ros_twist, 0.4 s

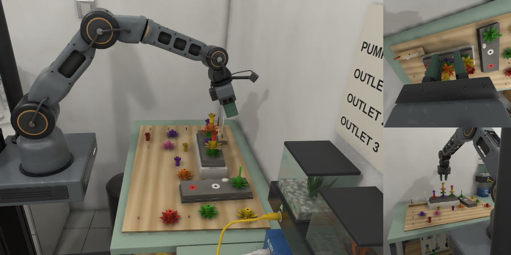R 653 43 213, 36 -5 -93, -13 -99 1, 28. Base. Camera 386 -848 613, 14 88 -45, 99 -14 3

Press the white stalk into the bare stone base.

twist: {linear: {x: -0.005, y: 0.213, z: -0.059}, angular: {x: 0.02, y: 0.00, z: 0.40}}
gripper: {position: 0.028}
cmd_vel: {linear: {x: 0.000, y: 0.000}, angular: {z: 0.000}}
